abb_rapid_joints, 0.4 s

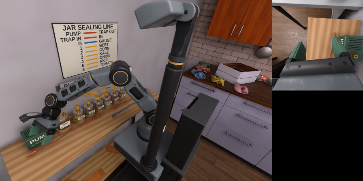R joints -49 33 91 46 39 93, 374 488 182, -8 60 -80, 97 22 7, 80. Torso joints 541. Base. Camera -214 551 757, 51 -68 -53, -76 -65 10
MoveAbsJ [-48.7,32.6,91.2,45.7,39.4,92.8], vmax, fine, tool0;
g_MoveTo 80.0;
Set_torso [540.9];
Set_base [0.0,0.0,0.0];

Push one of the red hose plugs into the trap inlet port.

MoveAbsJ [-46.2,46.3,83.7,64.9,32.6,82.6], vmax, fine, tool0;
